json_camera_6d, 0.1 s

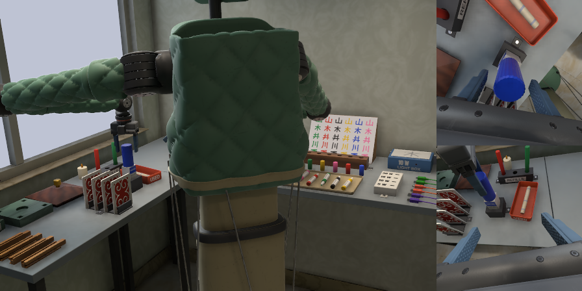R -204 -43 2109, -70 60 38, 26 -28 92, 110. L -396 16 2105, 5 96 28, 98 1 -20, 74. Base. Camera 771, -5 -96 -28
{"right": {"position": [-0.204, -0.043, 2.109], "rotation": [-0.660, -0.750, -0.039, 0.263, -0.278, 0.924], "gripper": 0.110}, "left": {"position": [-0.396, 0.016, 2.105], "rotation": [0.193, -0.280, 0.940, 0.980, 0.007, -0.199], "gripper": 0.074}, "base": [0.000, 0.000, 0.000]}

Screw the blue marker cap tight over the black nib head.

{"right": {"position": [-0.204, -0.043, 2.109], "rotation": [-0.660, -0.751, -0.038, 0.263, -0.278, 0.924], "gripper": 0.110}, "left": {"position": [-0.399, -0.033, 2.091], "rotation": [0.194, -0.281, 0.940, 0.980, 0.008, -0.199], "gripper": 0.084}, "base": [0.000, 0.000, 0.000]}
